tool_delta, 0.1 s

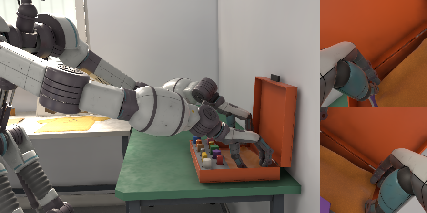R 304 424 1129, 32 95 4, 94 -32 11, 41, tips 21 29 153, 30 90 155, 5 90 155. L 317 397 1350, 16 99 -3, -97 16 16, 0, tips 20 -51 153, 30 -66 155, 6 -64 154. Camera 461, -1 18 98, 100 4 0

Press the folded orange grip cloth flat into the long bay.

R500500502500500500506t500495501i500500500m500500500 L500500501t500498499i500502500m500500500
